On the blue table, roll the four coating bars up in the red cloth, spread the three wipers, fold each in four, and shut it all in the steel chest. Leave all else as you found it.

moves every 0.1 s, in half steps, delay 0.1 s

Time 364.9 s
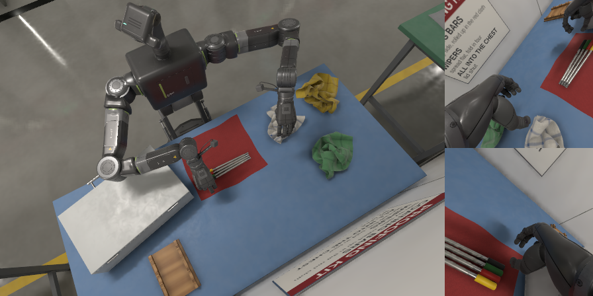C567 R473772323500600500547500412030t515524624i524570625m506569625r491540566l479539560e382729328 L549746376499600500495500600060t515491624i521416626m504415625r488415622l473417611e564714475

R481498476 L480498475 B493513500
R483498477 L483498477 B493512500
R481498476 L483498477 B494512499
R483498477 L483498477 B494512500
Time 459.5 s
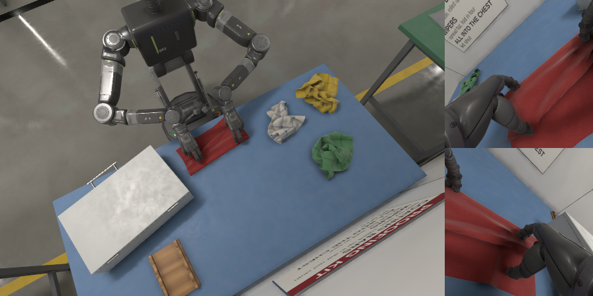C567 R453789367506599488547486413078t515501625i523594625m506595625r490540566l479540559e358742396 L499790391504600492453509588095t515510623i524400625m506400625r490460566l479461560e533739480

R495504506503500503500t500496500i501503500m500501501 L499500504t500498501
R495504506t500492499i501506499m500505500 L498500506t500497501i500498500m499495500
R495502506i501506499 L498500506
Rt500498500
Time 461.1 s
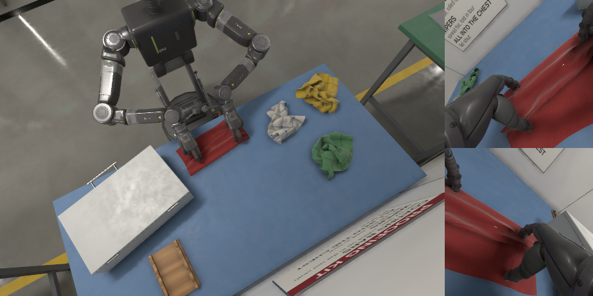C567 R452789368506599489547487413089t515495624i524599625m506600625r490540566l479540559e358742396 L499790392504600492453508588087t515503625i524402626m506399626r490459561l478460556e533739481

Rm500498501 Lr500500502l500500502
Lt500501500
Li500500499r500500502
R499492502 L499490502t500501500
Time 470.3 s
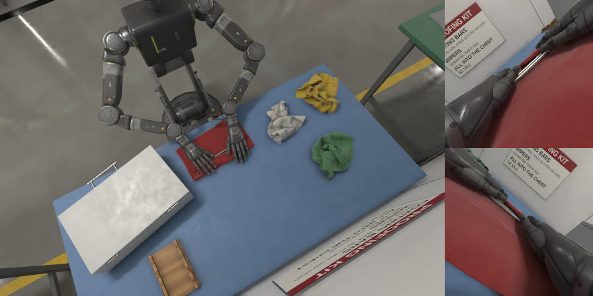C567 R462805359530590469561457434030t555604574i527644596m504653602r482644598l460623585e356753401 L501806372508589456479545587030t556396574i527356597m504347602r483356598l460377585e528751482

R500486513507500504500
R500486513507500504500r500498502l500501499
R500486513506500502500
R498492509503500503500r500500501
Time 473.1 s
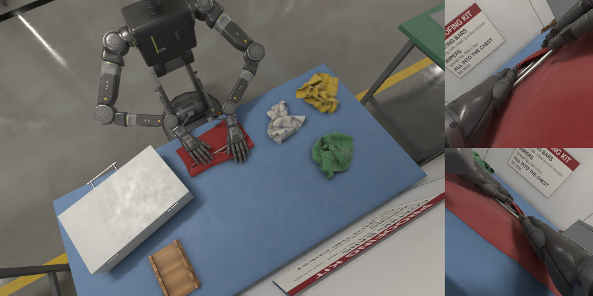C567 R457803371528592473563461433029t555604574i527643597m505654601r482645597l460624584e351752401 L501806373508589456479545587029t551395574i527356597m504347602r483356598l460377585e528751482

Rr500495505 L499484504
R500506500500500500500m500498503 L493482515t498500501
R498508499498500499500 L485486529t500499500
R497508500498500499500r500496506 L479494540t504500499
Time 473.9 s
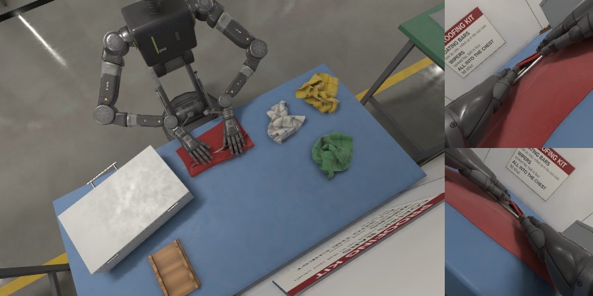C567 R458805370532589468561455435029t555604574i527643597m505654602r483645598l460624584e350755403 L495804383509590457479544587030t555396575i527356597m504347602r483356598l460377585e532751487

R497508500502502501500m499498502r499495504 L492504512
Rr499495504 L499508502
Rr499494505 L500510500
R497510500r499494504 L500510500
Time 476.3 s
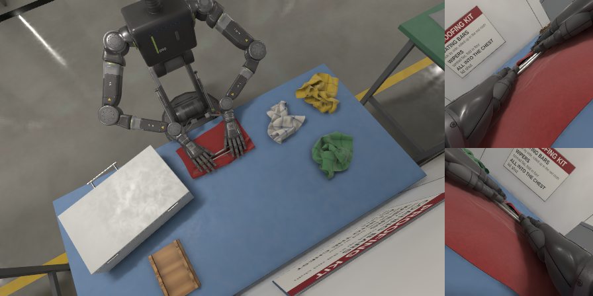C567 R463805360532589467561454435029t555604574i527644596m504652604r482645598l460624584e356754401 L497806379509589456479545587029t555396574i527355595m505348603r482356598l460377585e530752485

R509506484i500499500m499499501 L505504491
R509506484i500499499r501495505 L505504491i499505506
R506508484i500499499m500500499r501496504 L508504491
R506508484i500499499m500502498r501496503 L508504491i500505506
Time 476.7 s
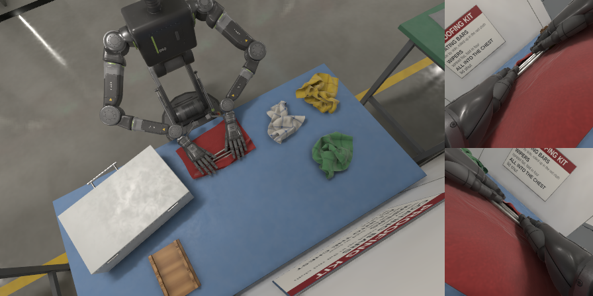C567 R464805356532589467561454435028t555604574i527644597m504651604r483643599l460624584e359754401 L499806376509589456479545587030t555396574i526356596m505347602r482356598l460377585e529752484

R507506482i500499498m501502498 L505504491i500505506
R509506484i500500497r499498502 L504504493
R509504484t499500500i500501496r499499501 L505504491t501500500
R507504485i500501499r499500500 L505506491
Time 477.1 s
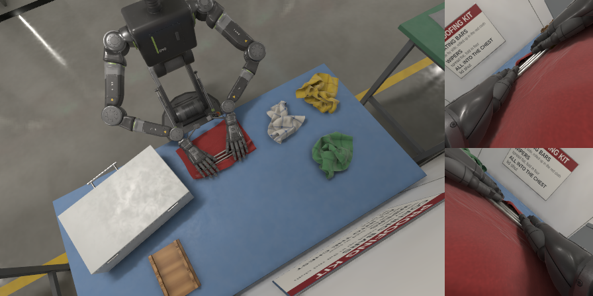C567 R466806353531589468561455435029t555604574i527643595m504653602r483642600l459625583e361753400 L500806374509589456479545587029t555396574i526357598m505347602r482356598l460377585e529751483

R507504485t499500501i500501501r500501500 L504506493i501504504
R509504484t500500501r500501499l501499501 L505504494t502501500
R509504484i500499502r500501499l501498501 L507504492t502501501i501503503
R509504484t500500501l501497502 L505504491t501501501
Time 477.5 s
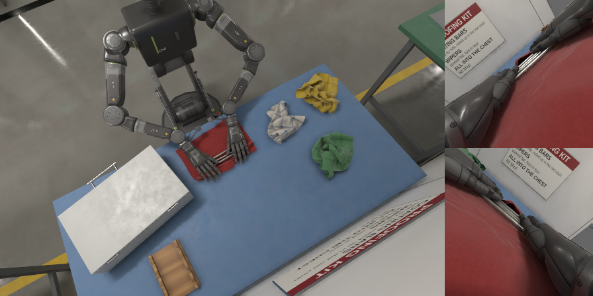C567 R468806350531589468561455435029t555605574i527644596m505653602r483643599l460624584e364753400 L501806372509589456479545587028t556396574i527359599m505347602r482356598l460377585e528751481

R507504485t500499501r500502498l501497502 L504504493i500501501
Rt500499501l500499502 Lt501501501
Rt498500502l500499502 Lt500501501i500499499
Rt498500502l500500501 L500504503i500497497
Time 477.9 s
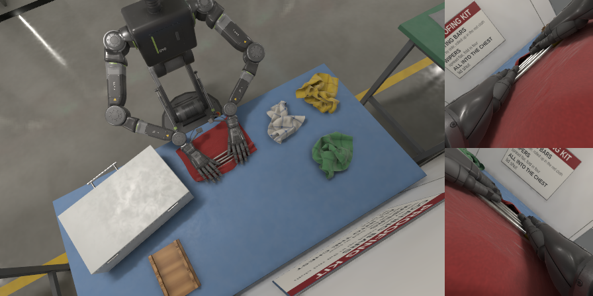C567 R469806348531590469561456435030t557604574i527643597m505653602r482645598l460622586e365752399 L502806371509590456479544587028t556396574i527360600m505347602r482356598l460377585e527751481

Rl500501499 Lt500501502
Lt500501502
R497502500t501499501e503494497 L500502503
R497492500t501499501 L500492503
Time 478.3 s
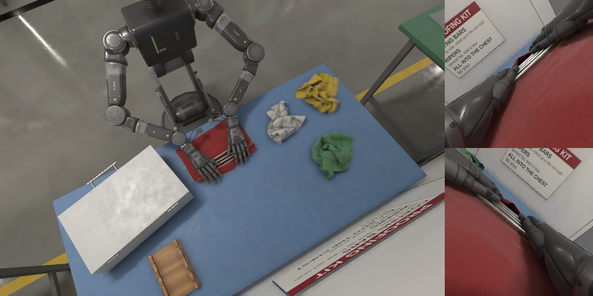C567 R469806348531590469561456434029t556604574i527643597m505653602r482645598l460622585e365752399 L501806371509590456479544587029t556396574i527357597m505347602r482356598l460377585e527751481

R498482499 L500482503
R500474500 L500474503
R496466505t499500500 L499466507501498498500
R481454518503506503500t499501499 L498454524504494501500t500499499e519466503
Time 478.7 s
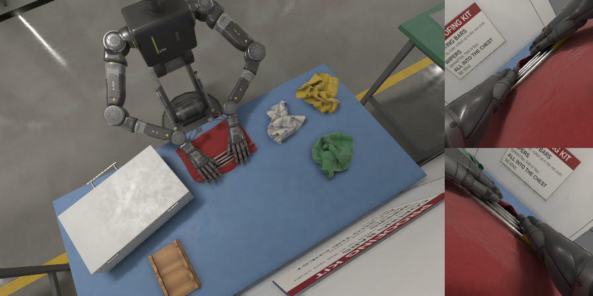C567 R469802348531590469561456434030t556603575i527643597m505653602r482645598l460623585e364749398 L502802372509590457478544587030t555397575i527357597m505347602r482356598l460377585e529749481

R464444532508510507500 L496444541510490504500
R458440540511512509500 L494440553513488503500
R455440540512512510500e465454488 L494440556516488503500t501500500
R458440540511512509500e469452489 L494440553515488505500
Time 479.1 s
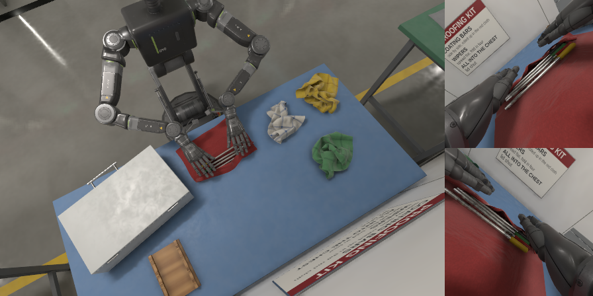C567 R460791355524593472558464427029t556604574i527643597m505653602r483645598l460623585e357741396 L501791381510593465471536588029t556396574i527357597m505347602r482356598l460377585e534740484

R456440539511512509500 L495440551513488503500
R456440539512512510500 L497440553513488503500t499500500
R460446537511510509500 L496444547513490503500t498499500
R475466523505506507500 L498464530509494502500
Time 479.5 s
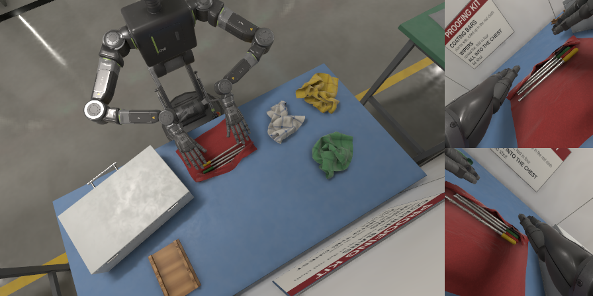C567 R451779363516596478554473420029t556604574i527643597m505653602r483645598l460623585e351733395 L500779392510596474463528589030t557397574i527357597m505347602r482356598l460377585e538733486

Rt501500500 Lt500499500
R500498500502500501500 Lt501500500
R502498501t501500500
Rt499500500 Lt499500500
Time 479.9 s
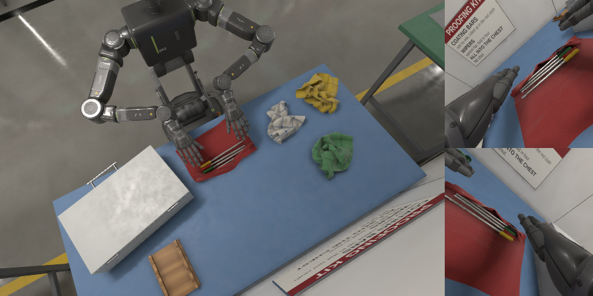C567 R450778364514597479553474419030t557604574i527643597m505653602r483645598l460623585e350732394 L500778393510597476462526589029t557396574i527357597m505347602r482356598l460377585e538733486

Lt503502501i500502502
Rt499500500 Lt519521513i499510511m500507507r501510510l500502502
Lt520550532i498522520m501522517r503551523l502522515
Lt496577544i497530521m501537520r506591502l512564513
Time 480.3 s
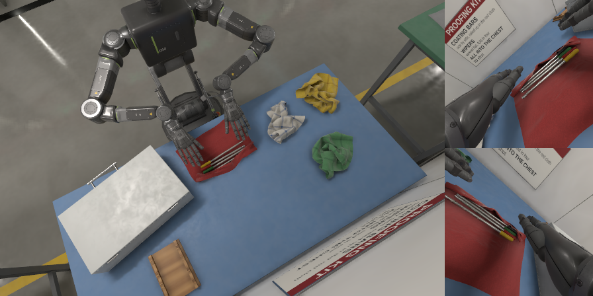C567 R450778364514597478553474419029t556604574i527643597m505653602r483645598l460623585e350732394 L500778393510597476462526589040t574417588i526367609m505356611r483374612l461384591e538733486

Lt451589537i498521513m501537514r506586461l517578481
Lt443568518i499515508r504548447l512554459
Lt459535503l509518464
Lt483515497
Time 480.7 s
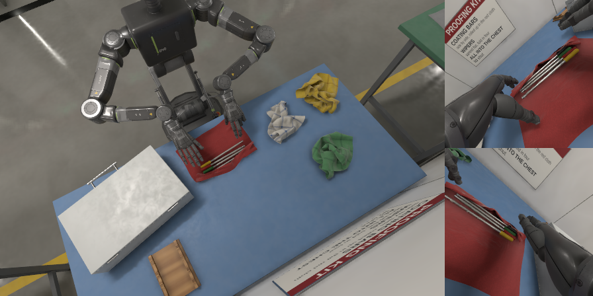C567 R450778364514597478553474419029t555604574i527643597m505653602r483645598l460623585e350732394 L500778393510597476462526589096t522506625i524392623m506393625r490460569l478461564e538733486

Lt493506498r500500497l501500496
hold
Rt509494503i500496505m500499501r500499501
Rt522470519i499490511m500489510r501479516l500494506 Ll501500499
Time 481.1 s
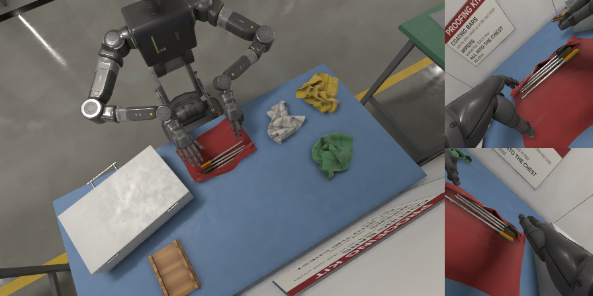C567 R450778364514597478553474419030t557603575i527643598m505653603r483645598l460623585e350732394 L500778393510597476462526589096t515512623i524394624m506393625r490460566l478461560e538733486

Rt516441537i498476521m501473519r503433521l505464519
Rt483417545i497469522m502465519r506404488l514427504
Rt445415531m502469512r506424453l517428470
Rt445442513i499486507m501480505l507458458
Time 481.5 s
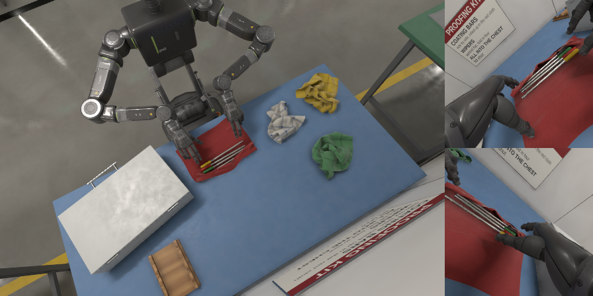C567 R450778364514597478553474419081t551518624i524611622m506616624r489545592l472548590e350732394 L500778393510597476462526589096t515512623i524394624m506393625r490460566l479461560e538733486

Rt469470499m500490501l506491474
Rt491488497r501499493l504500493
Rt494496499r500500495l502500496
R506498500t495500500i500498501m500498500l501500496 L503496503t500497501i500507501m500505500
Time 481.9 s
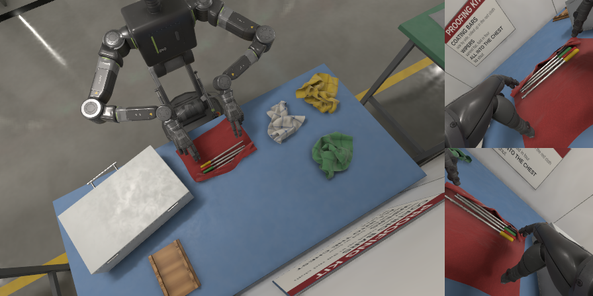C567 R450778364514597478553474419096t519488623i524606624m506606625r490539568l479539562e350732394 L500778393510597476462526589096t515512623i524394624m506393625r490460566l479461560e538733486

R526496488498500499500l500500498 L518488510500502500500t500492501i500513501m500510500e511486515
R547496480497502497500l500500499 L534482516t500488501i500515501m500513501e521482531
R556496475494502498500 L541480520500504500500t500488500i500512500m500513500e521480537
R559496474494500498500 L543480521500504500500t500489500i500512500m500512500
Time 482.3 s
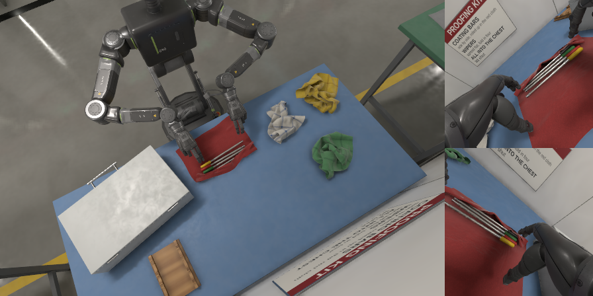C567 R458778360515596477552472419096t516489623i524603625m506604625r490540566l478539560e358733393 L505775395510597476463526589076t515500624i524411625m506407625r490460566l479461560e541730491

R558494473494500498500 L543478521500504500500t500488500i500512500m500512500
R556496475495502496500 L540480521500504500500t500487500i500512500m500512500
R556496475495502496500 L538478520t500488500i500512500m500512500
R558496473495500496500e558498500 L540478518500504500500t500490500i500505500m501512500
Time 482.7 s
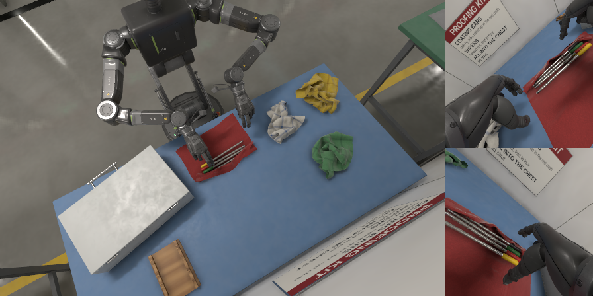C567 R470777354517595474551469420096t516489623i524603625m506604625r490540566l478539560e370734393 L514772399509597476465526590045t515485624i524426625m506423625r490460566l479461560e545727500

R556496475495500496500 L540478518500504500500t500491500i500505500m501505500
R555496473495502496500 L541480520500504500500t500497500m500504500
R555494473494502498500 L538480520t500497500i500502500
R556494472494500498500 L541480520500504500500t500497499i500502499m500503499e510478538
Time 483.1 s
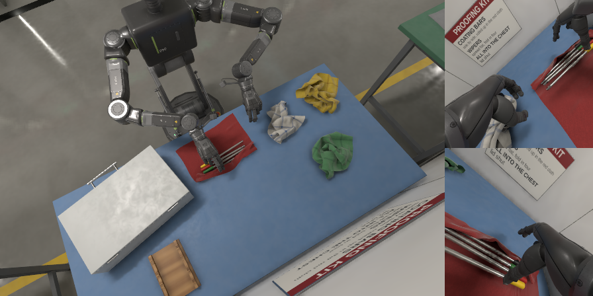C567 R482777348518594471550466421096t516489623i524603625m506604625r490540566l478539560e382734394 L523768403509597476468526591032t515478625i524431625m506430625r490460566l479461560e548724508

R556494475495500496500 L540480518t501492498i500504499m500505499r500499498l500499498
R551496475495502496500 L537480519500504500500t500499500i500499500m500500501r500499500l500499500
R535504480 L519488511m500499501r500500501l500500501
R520512486
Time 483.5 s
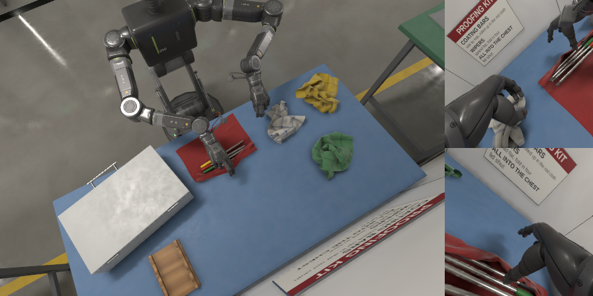C567 R493777343519593468549463421096t516489623i524603625m506604625r490540566l478539560e394734397 L530765406508597475470526592028t515474624i524431625m506432626r490459566l478461559e549721514

R511516491 Lm500499500
R511516491
R511516491
R512514492
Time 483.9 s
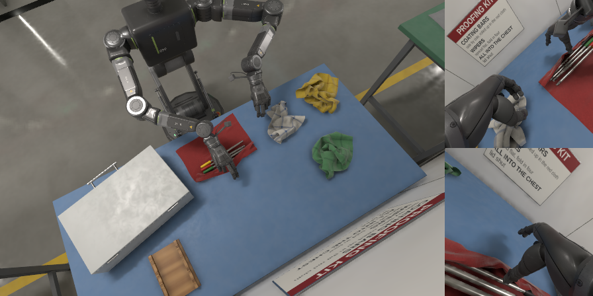C567 R496781341520593468549463421096t516489623i524603625m506604625r490540566l478539560e399736399 L530765406508597476470526592030t515475624i524431625m506431626r490460566l478461560e549721514

R507508492
R504504493
R502502491
R504500493
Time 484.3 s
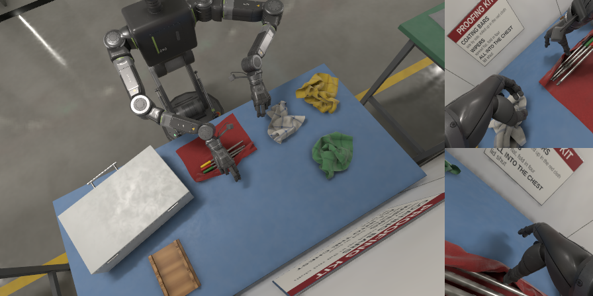C567 R498782339520593468549463421096t516489623i524603625m506604625r490540566l478539560e402736400 L530765406508597476470526592030t515475624i524431625m506431626r490460566l478461560e549721514

R502500491
R502500491
R502500491
R502502494
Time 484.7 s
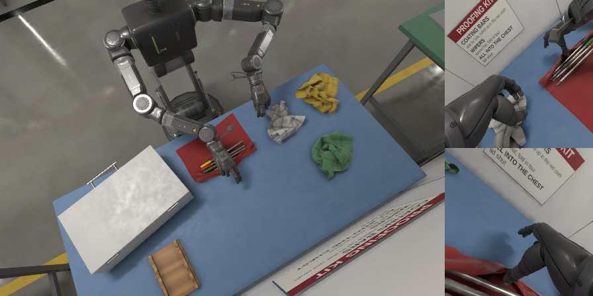C567 R499783337520593468549463421096t516489623i524603625m506604625r490540566l478539560e404736401 L530765406508597476470526592030t515475624i524431625m506431626r490460566l478461560e549721514

R498502496
R498506499
R498506499
R499504502
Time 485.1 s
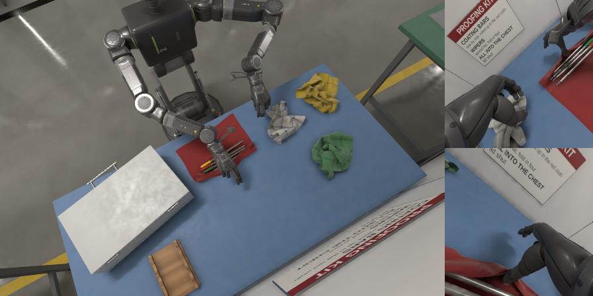C567 R499785336520593468549463421096t516489623i524603625m506604625r490540566l478539560e405737402 L530765406508597476470526592030t515475624i524431625m506431626r490460566l478461560e549721514

R497500500
hold
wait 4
R496496502 L496496502
hold
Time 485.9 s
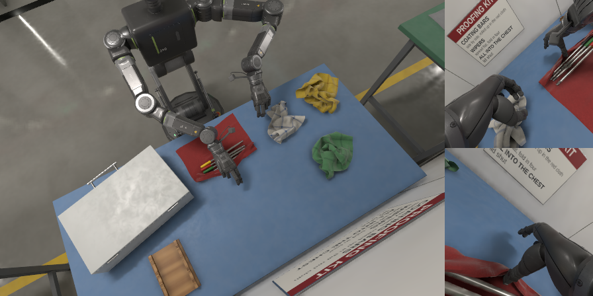C567 R499785336520593468549463421096t516489623i524603625m506604625r490540566l478539560e406737402 L530765406508597476470526592030t515475624i524431625m506431626r490460566l478461560e549721514

hold
hold
R492498509e491494495
R487498518
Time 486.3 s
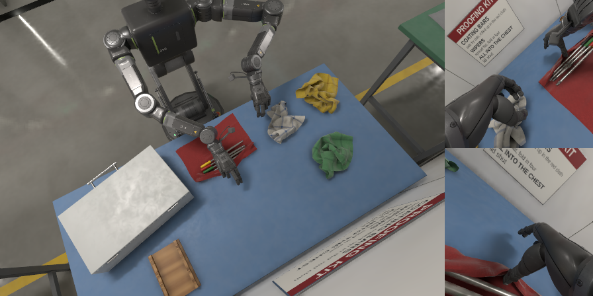C567 R499785337520593468549463421096t516489623i524603625m506604625r490540566l478539560e405737402 L530765406508597476470526592030t515475624i524431625m506431626r490460566l478461560e549721514

R485498521
R486498522
R486498522
R486498522
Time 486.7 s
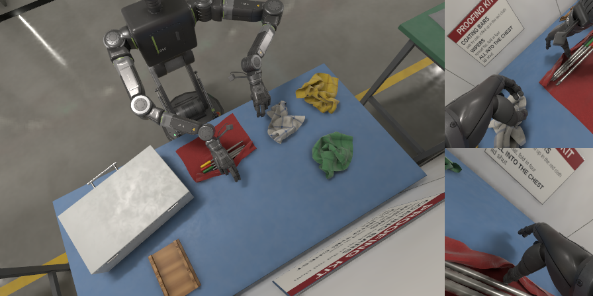C567 R497785341520593468549462421096t516490624i524603625m506604625r490540566l478539560e400737400 L530765406508597476470526592030t515475624i524431625m506431626r490460566l478461560e549721514

R486498522t499499500
R486498522
R486500522t499498499
R486500522t500497499
